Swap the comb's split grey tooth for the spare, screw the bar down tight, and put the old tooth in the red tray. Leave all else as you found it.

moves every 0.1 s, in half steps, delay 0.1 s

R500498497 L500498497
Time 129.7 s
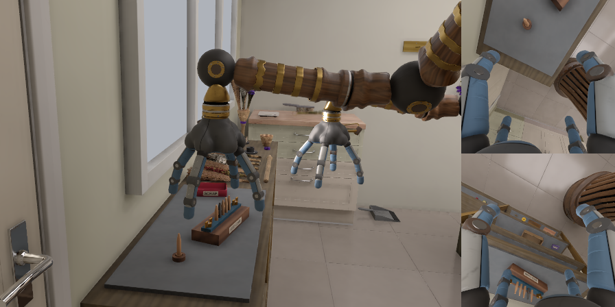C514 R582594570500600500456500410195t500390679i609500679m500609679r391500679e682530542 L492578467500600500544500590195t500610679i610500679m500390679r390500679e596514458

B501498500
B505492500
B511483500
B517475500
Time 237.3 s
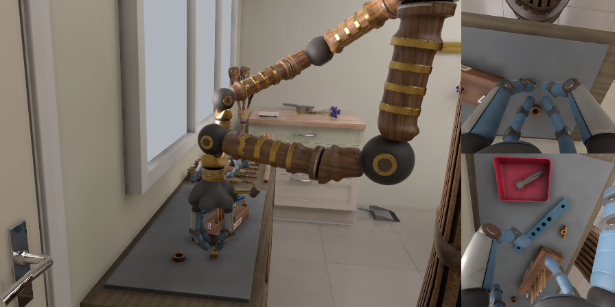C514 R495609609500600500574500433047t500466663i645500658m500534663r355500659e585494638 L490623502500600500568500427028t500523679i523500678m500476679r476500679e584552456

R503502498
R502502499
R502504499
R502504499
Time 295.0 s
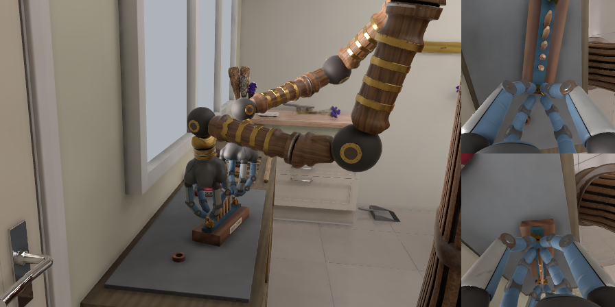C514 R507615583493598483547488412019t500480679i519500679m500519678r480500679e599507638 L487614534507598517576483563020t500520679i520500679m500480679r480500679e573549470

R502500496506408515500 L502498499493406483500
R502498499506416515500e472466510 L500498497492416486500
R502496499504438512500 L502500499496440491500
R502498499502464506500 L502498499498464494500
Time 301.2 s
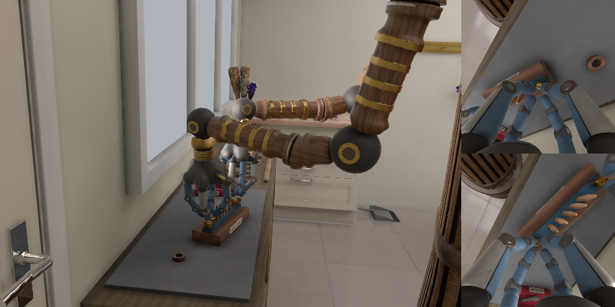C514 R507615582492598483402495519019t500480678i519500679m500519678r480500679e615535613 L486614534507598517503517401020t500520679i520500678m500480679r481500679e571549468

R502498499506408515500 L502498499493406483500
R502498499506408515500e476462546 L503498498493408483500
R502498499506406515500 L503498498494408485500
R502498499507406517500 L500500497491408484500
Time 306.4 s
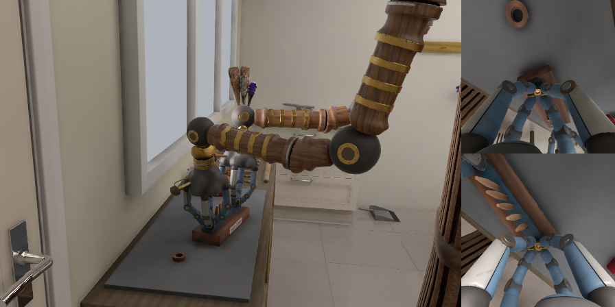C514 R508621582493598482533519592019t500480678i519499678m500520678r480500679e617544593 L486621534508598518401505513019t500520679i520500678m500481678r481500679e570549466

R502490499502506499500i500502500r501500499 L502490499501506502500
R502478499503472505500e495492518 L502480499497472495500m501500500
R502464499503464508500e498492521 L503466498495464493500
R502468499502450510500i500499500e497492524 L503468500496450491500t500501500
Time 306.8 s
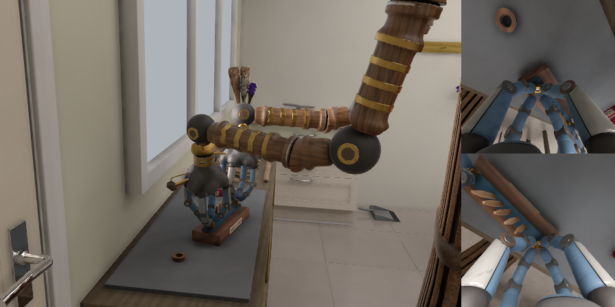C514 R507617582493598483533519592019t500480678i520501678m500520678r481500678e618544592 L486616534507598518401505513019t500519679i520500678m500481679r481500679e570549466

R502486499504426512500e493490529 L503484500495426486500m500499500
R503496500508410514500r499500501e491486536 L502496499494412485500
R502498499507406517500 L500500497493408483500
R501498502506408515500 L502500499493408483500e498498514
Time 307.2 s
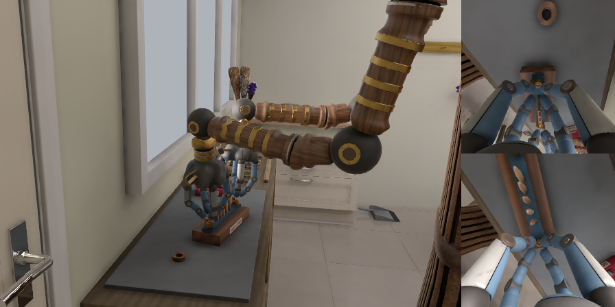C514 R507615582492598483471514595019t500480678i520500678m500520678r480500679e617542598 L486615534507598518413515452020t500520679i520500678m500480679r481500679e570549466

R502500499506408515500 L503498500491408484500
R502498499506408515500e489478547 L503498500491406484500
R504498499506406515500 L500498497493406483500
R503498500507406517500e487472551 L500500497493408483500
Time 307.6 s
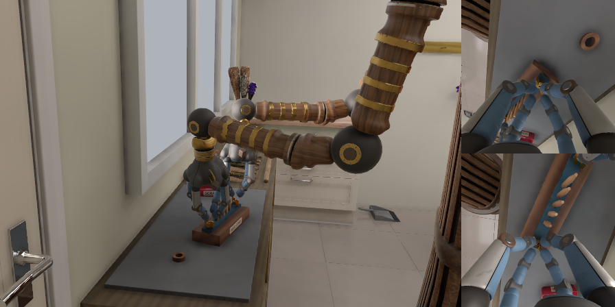C514 R508615582493598483415503553019t500480678i520500678m500520678r480500679e616538607 L486615534507598518468519407021t500520679i520500678m500480679r481500679e571549468

R502498499507408517500 L502498499493408483500
R502498499506408515500 L502498499493406483500
R500498497506406515500e479466547 L502498499493406483500
R502498499506406515500 L502500499493408483500
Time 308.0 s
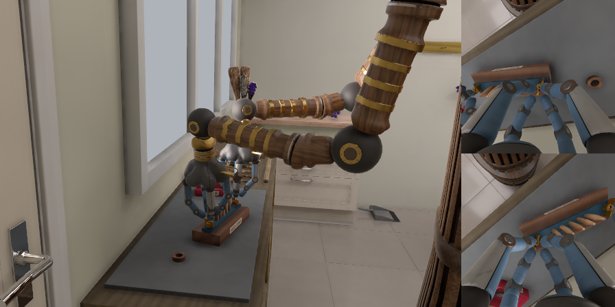C514 R508615582493598483402490484019t500480678i520500678m500520678r480500679e614532617 L486615534507598518539514409021t500520679i520500678m500480679r481500679e572549468

R503498500506408515500 L502500499493408483500
R502498499506408515500e475460542 L502498499493408483500
R502496499506408515500 L502498499493408483500
R502496499506408515500 L503498498493406483500
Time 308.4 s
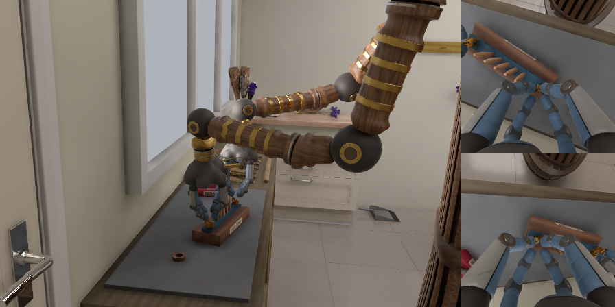C514 R508615582493598483431483430019t500480678i520500678m500520678r480500679e611526624 L486615534507598518585503448021t500520679i520500678m500480679r481500679e572549469

R500498497504406517500 L502498496493406483500
R500498497505406518500e471458532 L500498497493408483500
R502498499507408517500 L502498499493408483500
R502498499506408515500 L502500499493408483500
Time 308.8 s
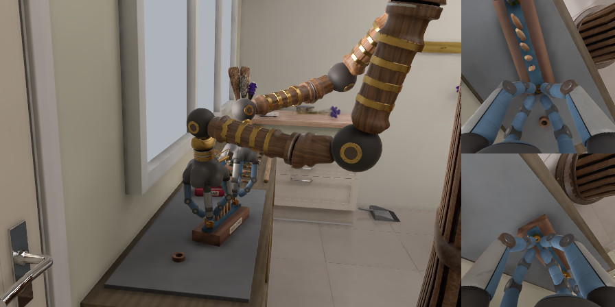C514 R507615582492598483496482402019t500480678i520500678m500520678r480500679e606517632 L486615534508598518598489516021t500520679i520500678m500480679r481500679e572549469

R502498499506408515500 L502500499491408484500
R502498499507406517500 L500498497491406484500
R503496498507406517500e469458519 L503498498494406485500
R503496498507408517500 L503498498494408485500
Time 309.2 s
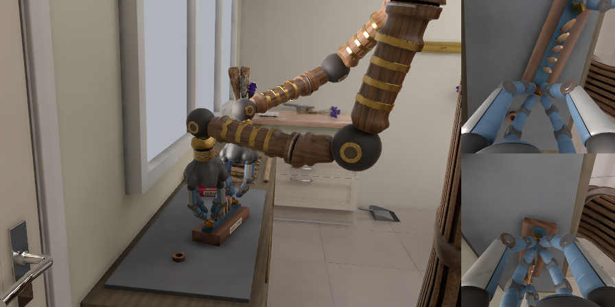C514 R508615582493598483569493428019t500480678i520500678m500520678r480500679e599507638 L486615534508598518555481582021t500520679i520500678m500480679r481500679e573549470

R502498499506418515500 L502498496492418486500
R502498499504442509500 L502498499495442489500
R502498499502466506500 L500500497498466494500
L500500497499486498500
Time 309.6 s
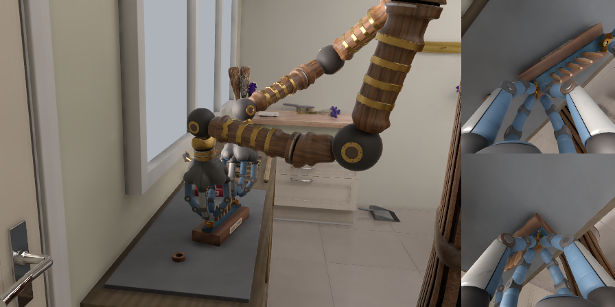C514 R508615582492598483594501467019t500480678i520500678m500520678r480500679e596501640 L486615534508598518511481598021t500520679i520500678m500480679r481500679e573549471

R502498499500498500500
hold
L502498499
R500504497500502500500 L502502499500502500500
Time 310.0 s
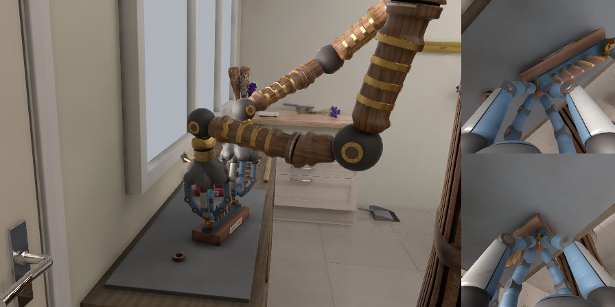C514 R508615582493598482595501468019t500480678i520500678m500520678r480500679e596501640 L486615534507598517509482598021t500520679i520500678m500480679r481500679e573549471

R502516496499508498500 L502516499501510502500
R502526496500512497500 L500526497502516503500
R503526498500512497500 L500526497502516503500
R502520499498526497500 L502520496503526505500
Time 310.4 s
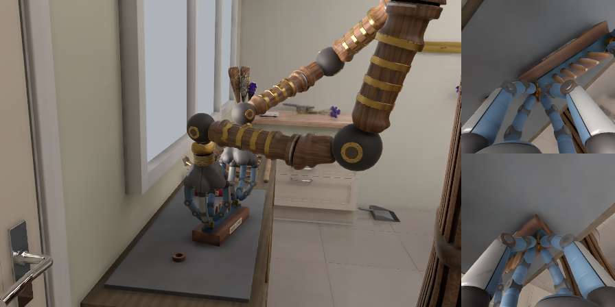C514 R508619582493598483593500462019t500480678i520500678m500520678r480500679e595504639 L486619534508598518518481597021t500520679i520500678m500480679r481500679e573549471

R502508499496558491500e511524488 L500508497505556511500
R503502498495584486500e516530484 L502500499506584515500
R503500498494594485500 L502498499507594517500
R502498496493596483500t500501501 L500500497510594518500r500498499
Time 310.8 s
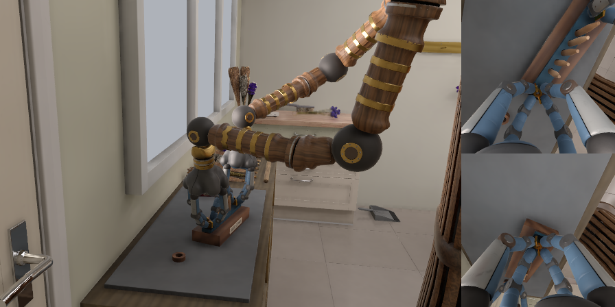C514 R508621582493598482557490419020t500479679i520500678m501520678r480500679e600511635 L486621534508598517568482571021t500520679i520499679m500480679r480501679e572549470

R502498499493596483500 L502500496509594516500i499501500
R502500499493594483500e518536473 L500498497507594517500
R500500497494594485500 L502498499507594517500i499501500r500498500
R500500497496596483500t500501499 L502498499507594517500r500498500
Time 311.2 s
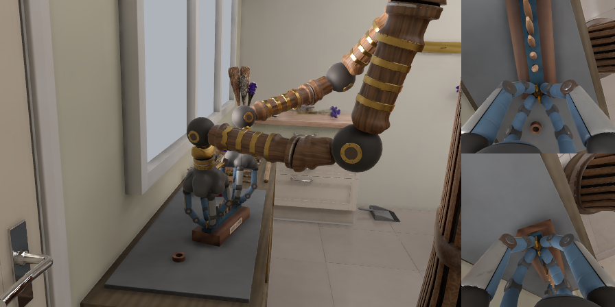C514 R508621582493598482487481403020t500480680i520500678m501520679r480500679e606520630 L486621534508598518599491507021t500520679i520499679m500480679r480501678e572549469

R502498496493596483500m499500500e516534467 L502498499507594517500i499502500
R503498498493594483500 L502498499509594516500r501498500
R502498499493594483500 L502498499509596516500
R500500497494596485500 L502498499508596519500r501498500
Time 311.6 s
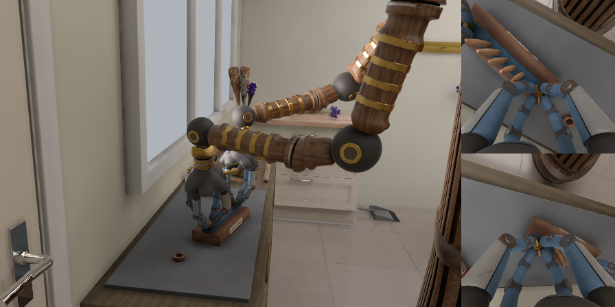C514 R508621582493598482424483437020t500480679i520500678m501520679r480500679e611528622 L486621534508598518579505439021t500520679i520500679m500480679r479500679e571549468

R502500496496596483500m499500500e511532460 L500498497508594519500
R503498498495594482500m498499500 L500498497507594517500
R500498497493594483500 L502500499507594517500r502499500
R500500497494594485500t500501499e508526455 L502500499507594517500
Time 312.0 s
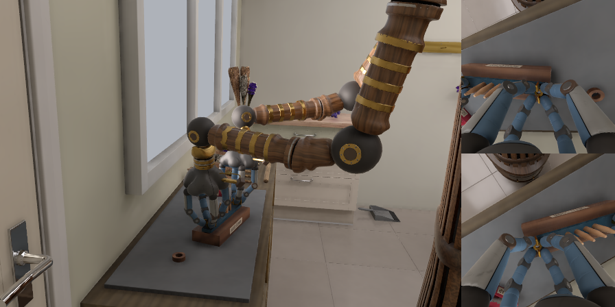C514 R508621582493598482400494504020t500480679i520500678m500520679r480500679e614535612 L486621534507598518519516403021t500520679i520500679m500480679r480499679e571549468

R502500499494594485500 L502498499507594517500
R502498499494596485500 L502498499507594517500
R502498496494596485500e500516461 L502498499507594517500i499500499r501500499
R502498496496594483500m500500501 L500498497507594517500
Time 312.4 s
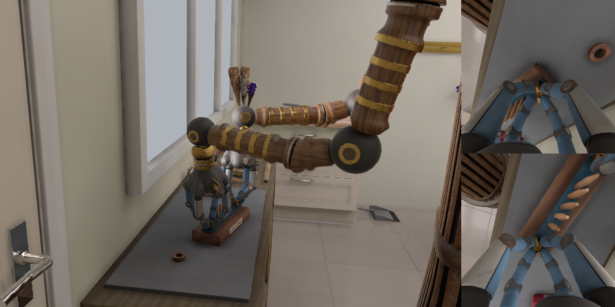C514 R508621582493598482422506563019t500480679i520500678m499520679r480500679e616539604 L486621534507598517457519412021t500520679i520501679m500480679r480499680e571549467

R502498499493594483500m500499500 L502500499509596516500
R502498499493594483500m500499500 L502500499509594516500
R502500499494596485500t500501500m500499499e496510473 L502498499508594519500
R502500499496596483500 L502498499508594519500
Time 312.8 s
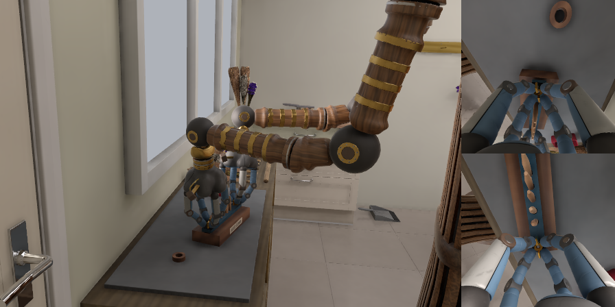C514 R508621582493598482494517598019t500480678i520500678m500520679r480500679e617543595 L486621534508598518405512473021t500520679i520499679m500480679r480500679e570549466

R502498499494594485500 L502498499507594517500r501500499
R502498499494588485500 L502498499509588516500i500501500
R502494499497544492500 L502494499506544508500
R502488499501494502500e496496512 L502488499500494500500
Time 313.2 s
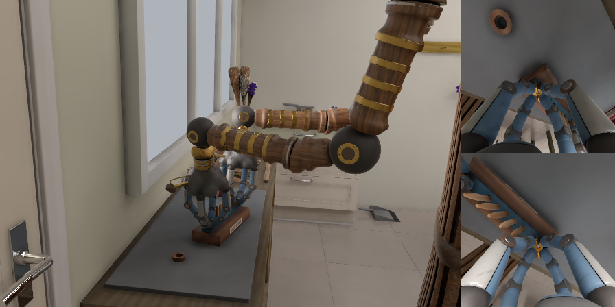C514 R508621582493598482549519585020t500481679i520500678m500520679r480500679e617545589 L486621534508598518404502528021t500520679i520500679m500480679r481500678e570549466

R503474500505470507500 L502474499497470495500i500502500
R503464500503462508500 L502464499495462493500i500501500r500500501
R503472498504442509500t500499501 L502472499495442489500r499500501
R502488499506420513500t500499500e491488533 L503488500494420485500i500499500
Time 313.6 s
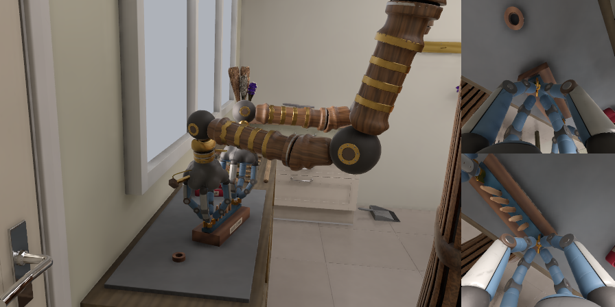C514 R508615582493598483519518596019t500481679i520500678m500520679r480500679e618544592 L486615534507598518400508497021t500520679i520501679m500480679r481500679e570549466

R502498499506408515500e491484540 L502498499493410483500
R500500500506406515500 L502500499493408483500
R503500500507406517500 L503500500493406483500
R503498498507408517500e493482542 L502500499493406483500e501498512
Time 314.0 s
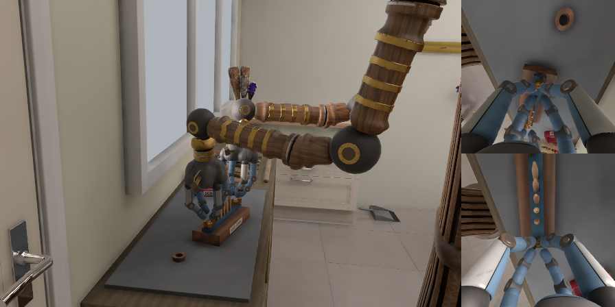C514 R508616582493598483450511586019t500480679i520500678m500520679r480500679e617542599 L486615534508598518428518433021t500520679i520500679m500480679r480500679e570549467

R502496499506408515500 L502498499493408483500
R503498500506406515500 L503498500491408484500
R502500499506406515500e486474546 L500498497491406484500
R502498499506408515500 L502498499493408483500
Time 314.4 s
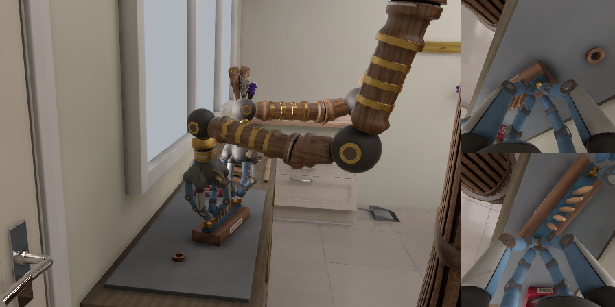C514 R508615582493598483408500540020t500480679i520500678m500520679r480500679e616538606 L486615534507598518482519403021t500520679i520500679m500480679r480500679e571549468

R503498500506408515500e481468550 L500500497493408483500
R502498499506408515500 L502498499493406483500
R500498500506408515500 L502498499493406483500
R502498499506406515500e478462545 L503498498493408483500
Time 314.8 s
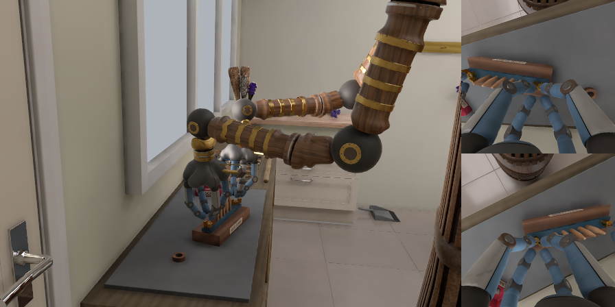C514 R508616582493598483408487463020t500480679i520500678m500520679r480500679e613530619 L486615534507598518559510420021t500520679i520500679m500480679r480500679e572549469

R502496499507406517500 L503498498493408483500
R502496499507408517500 L502498499493408483500
R502498496506408515500 L502500499493408483500
R502498499506406515500e469456536 L500500497493406483500
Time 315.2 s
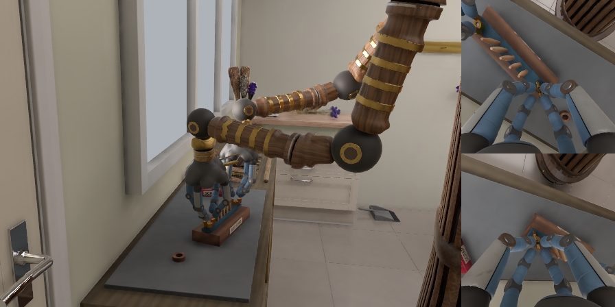C514 R508615582493598483449482416020t500480679i520500678m500520679r480500679e610524626 L486615534508598518595498469021t500520679i520500679m500480679r480500679e572549469

R502498499506406515500 L500498497493406483500
R502498499506408515500 L502498499491408484500
R500498497506408515500 L502498499491408484500
R502498499507408517500 L503498498494408485500
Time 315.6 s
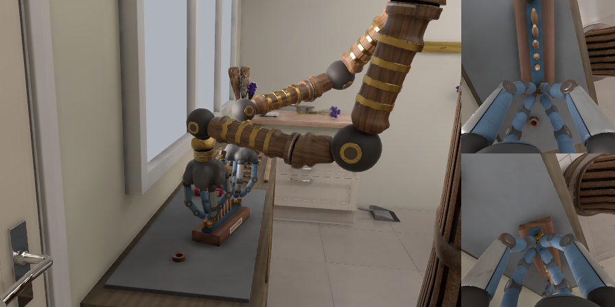C514 R508616582493598483527485405020t500480679i520500678m500520679r480500679e603514635 L486615534508598517587485546021t500520679i520500679m500480679r480500679e572549470

R502498499507406517500e470458523 L502498496494406485500
R503496498506406515500 L503500498493406483500
R502496499506408515500 L500498497493408483500
R502498499505424514500 L500498497494424487500
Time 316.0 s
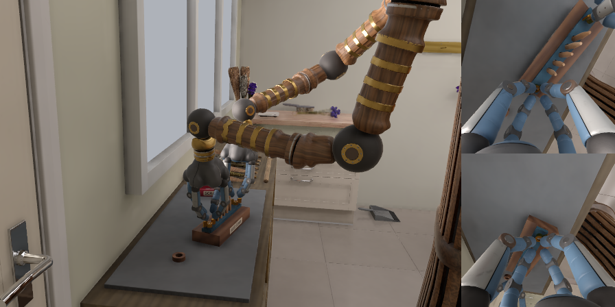C514 R508615582493598483584497445020t500480679i520500678m500520679r480500679e597505639 L486615534508598518534481592021t500520679i520500679m500480679r480500679e573549470

R502498499504450509500 L502498499496450491500
R503498498501474504500 L502500499499474496500
L502498499499490498500
R502498499500498500500
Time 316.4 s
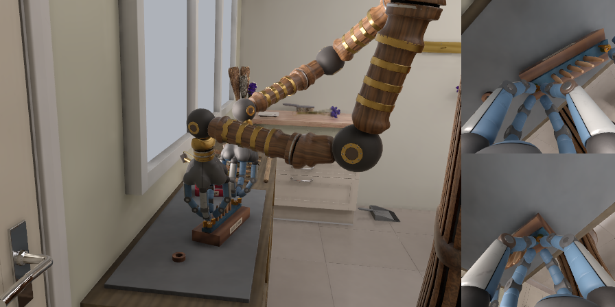C514 R508615582493598482595501468020t500480679i520500678m500520679r480500679e596502640 L486615534508598518508482598021t500520679i520500679m500480679r480500679e573549471

hold
hold
R500506497500506500500 L500508497501506502500
R503520498499514498500 L502522496502514503500
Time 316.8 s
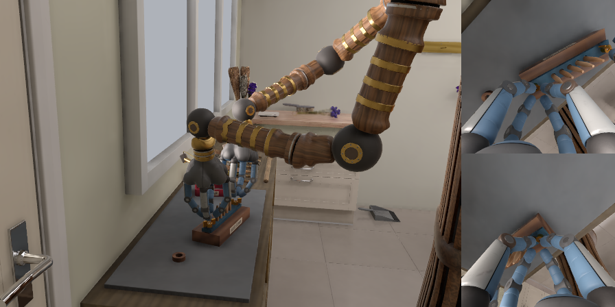C514 R508616582493598482594501467020t500480679i520500678m500520679r480500679e596503640 L486615534508598518510482598021t500520679i520500679m500480679r480500679e573549471

R503528498499518498500 L505528497502516503500
R503526498499516498500 L503526498502516503500
R502516499498534494500e499516484 L500516497503536508500
R502506496496568488500e507524483 L499506498505568514500
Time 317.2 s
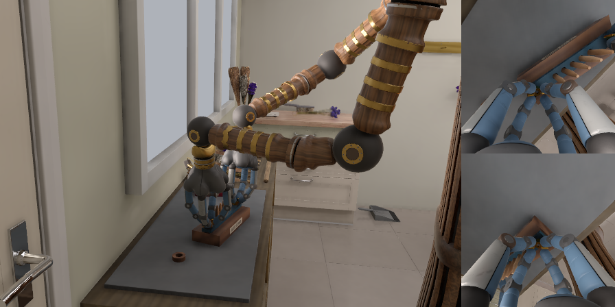C514 R508621582493598482587498450020t500480679i520500678m500520679r480500679e597507637 L486621534507598518529481594021t500520679i520500679m500480679r480500679e573549470

R502500496494588485500 L500500497507588517500t500499500
R503498498493594483500 L503498498507594517500
R502498499493596483500i499502500 L503498498507594517500
R502500499494596485500r501500499e520536473 L502500499509594516500
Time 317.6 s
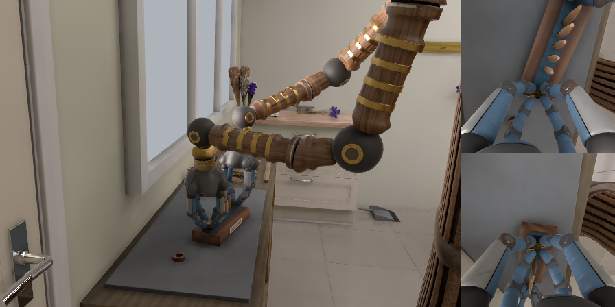C514 R508621582493598482534486407020t500480679i521499679m500520679r480500679e603515633 L487621534507598517584485553021t500520679i520500679m500480679r480500679e573549469

R502500499494594485500i499502500 L500500497509594516500m500501500
R500498497493594483500i499502500 L500498497507594517500
R502498496493594483500 L500498497507594517500
R502500496494594485500i498502500r501498500e515534465 L502498499507596517500
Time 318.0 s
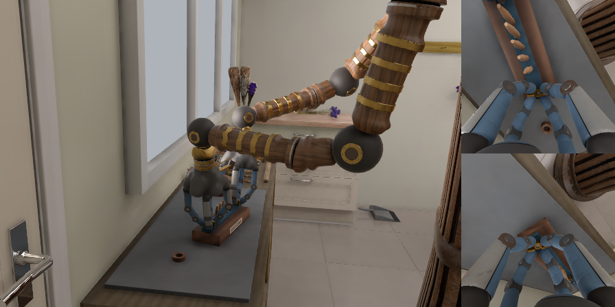C514 R508621582493598482462481409019t500480679i521500679m500520679r480501679e609524626 L486621534507598518599496484021t500520679i520500679m500480679r480500679e572549469

R502500499494594485500 L502498499507594517500
R502498499493594483500 L502500499507594517500t500499499
R502498499493594483500 L502500499507594517500
R500500497495576486500i498501499 L502498499506576513500
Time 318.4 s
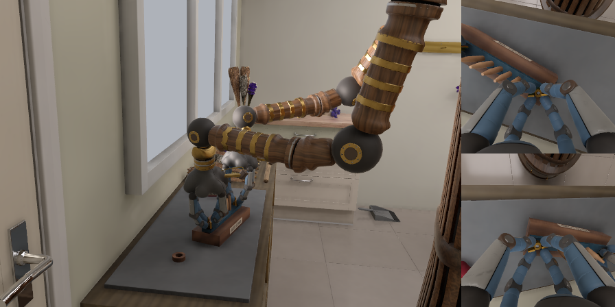C514 R508621582493598482410486458019t500480679i520501680m500520679r480500679e613531617 L486621534507598517563509423020t500520679i520500679m499480679r480500679e572549468

R500500497498540494500e497508485 L500498497505540507500m501501500
hold
Ri499501499r501499499
Lm501501499
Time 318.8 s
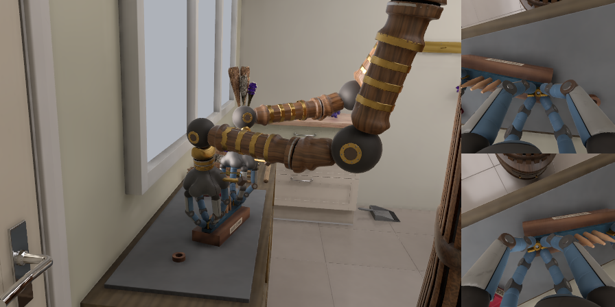C514 R508622582492598482404488475019t500480679i519501679m500520679r480500679e614533615 L486621534508598518548512413020t500520678i520500679m500480679r480500679e571549468

R503498498499518496500i499500499 L502498499501518504500
R503498498496556491500 L502498499505556511500
R502498499494584485500i499500499 L502498499506584515500
R503498498493592483500e503522459 L503498498507592517500t500499500
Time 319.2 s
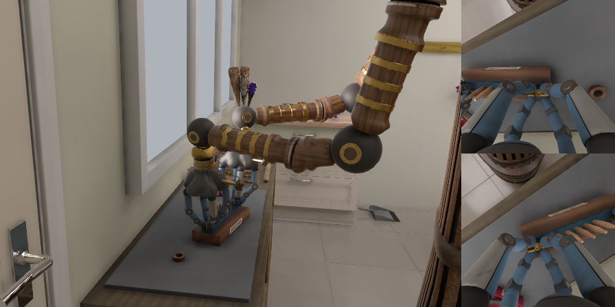C514 R508622582493598482401495512019t500480679i519500679m500520679r480500679e615536610 L486621534507598518513517402020t500520678i520500679m500480679r480500679e571549467

R503500498494594485500 L502498499507594517500m501501500
R502498499494596485500 L502500499507594517500
R502498499493594483500e499516464 L502498499507594517500
R502500499493594483500 L502498499507594517500
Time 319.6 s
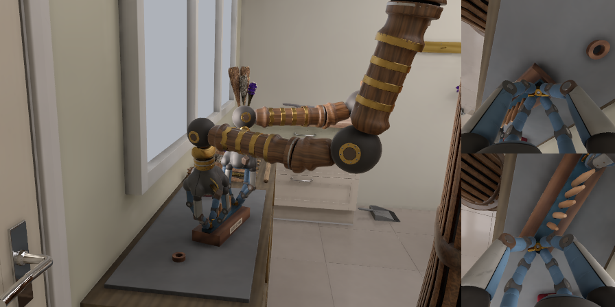C514 R508622582493598482433509574019t500480679i519500678m500520679r480500679e617541601 L486621534507598518444519419020t500519679i520500679m500480679r480500679e571549467

R502500499494594485500i500501500 L502500499507596517500t500500501m502502499
R503498498496594483500e499508471 L502500499509594516500
R503498498496594483500 L502498499509594516500
R502498499494594485500r501498500 L502498499508594519500
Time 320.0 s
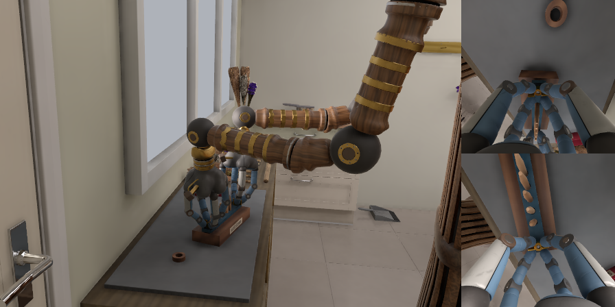C514 R508622582493598483500517598019t500480679i520500679m500520679r480500679e617544593 L486621534508598518403512478020t500520680i520500679m500481679r480500679e570549467

R502500496493596483500 L503498498508594519500t500500499
R502498499494584485500e495502489 L503498498506582515500
R502498499497546492500 L502498499504548509500
Lt500500499m501500500
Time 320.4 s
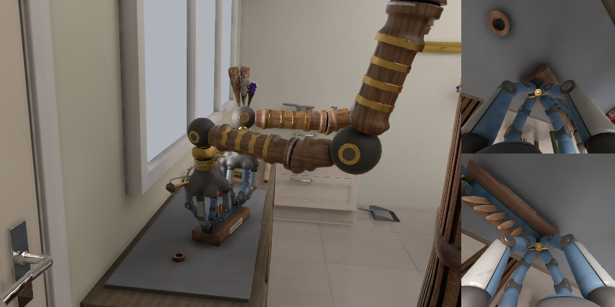C514 R508622582493598482554519582019t500480679i520500679m500520679r480500679e617545589 L486621534507598518406501534020t500520679i520500679m500481679r480500679e570549466

hold
hold
Rr501499499
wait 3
R503494500502486503500r502500500 L502494499498484497500
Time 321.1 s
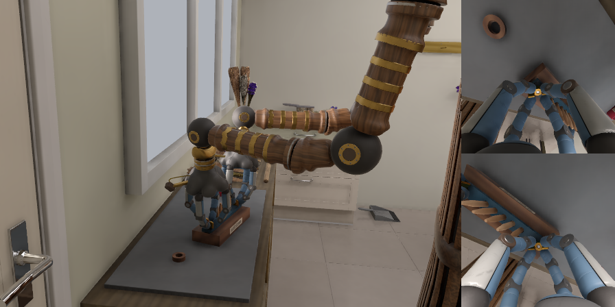C514 R508622582493598483554519582019t500480679i520500679m500520679r480499679e617545589 L486621534507598518406501534020t500520678i520500679m500481679r480500679e570549466

R503486500502470506500i500501500 L502488499498468494500
R502474499502464506500r501500500 L502474499498464494500m500499500
R502464499503462508500i500499500 L502464499497462492500
R502474499505442511500i500499500r499501500e496490525 L502474499495442489500m499500500
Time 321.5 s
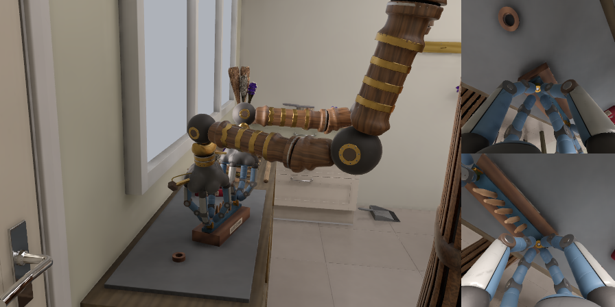C514 R508617582492598483531519593019t500480679i520501679m500520679r481499679e618545590 L486616534507598518401506508020t500520678i520500679m501480679r480500679e570549466

R503490498506418513500e492486535 L502490499494420485500m499500500
R503498500508408514500e492486537 L502498499493410483500
R502500499506408515500 L502500499493408483500
R502500499506408515500 L502500499493406483500
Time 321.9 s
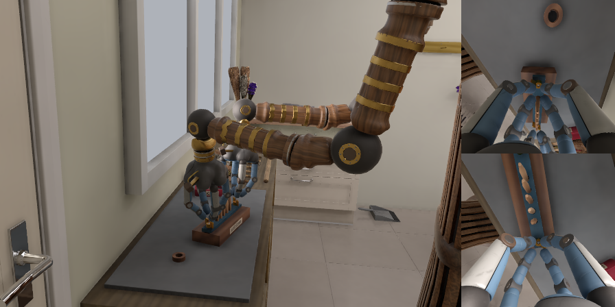C514 R508616582493598483465513593019t500480679i520500679m500520679r481500679e618543597 L486615534507598518417516446020t500520678i520500679m500480679r480500679e571549466

R502498499506406515500e491480543 L502498499493406483500e499498513
R502498499507406517500 L503498500491408484500
R503498500507408517500e490476549 L503498500491408484500
R502498499506408515500 L502498499493408483500
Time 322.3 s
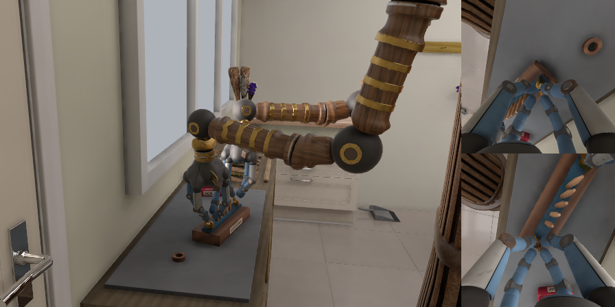C514 R508616582492598483412501547019t500480679i520500679m500520679r481500679e617539606 L487615534507598518475519405020t500520678i520500679m500480679r480500679e572549468

R501498502506408515500 L500498497493408483500
R502498499506406515500e483470549 L500500497493406483500
R502496499506406515500 L502500499493406483500
R502496499506408515500 L502498499493408483500
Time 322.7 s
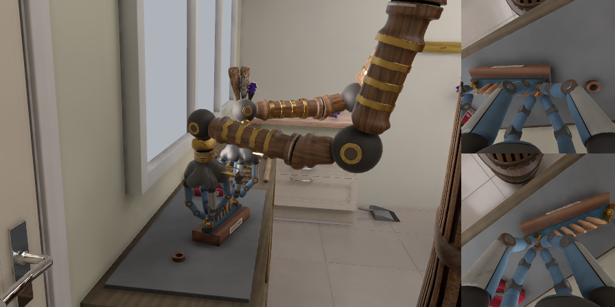C514 R508616582493598483403489478019t500480679i520500679m500520679r481500679e615533616 L486615534507598518545513412020t500520678i520500679m500480679r480500679e572549468

R502498499506408515500e478462545 L502498499493408483500
R503498498507406517500 L502498499493406483500
R502498499507406517500 L502498499493406483500
R502498499506408515500e471460539 L502498499493408483500
